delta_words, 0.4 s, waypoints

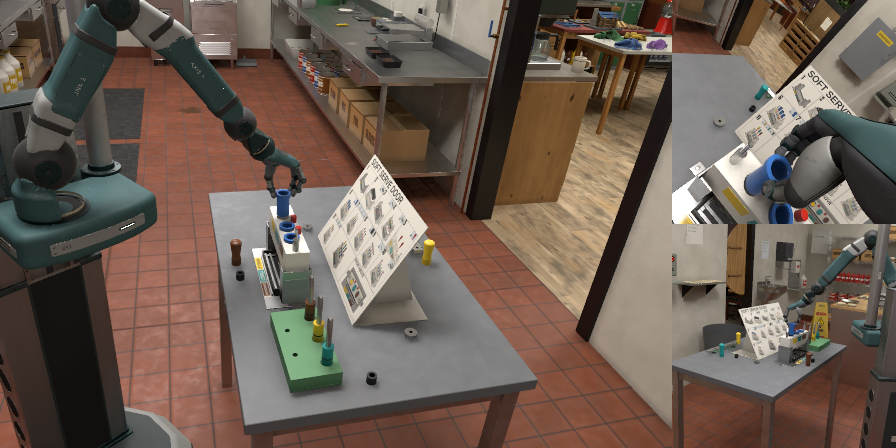R -90 645 1315, 2 100 4, 89 -3 45, 32, tips 15 23 124, 22 69 125, 5 71 125. Base. Camera 1714, 4 49 87, 100 -7 0

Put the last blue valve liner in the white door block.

R down 10 tipaway 0 close 14t501516496i499488497m499496499 B500500500
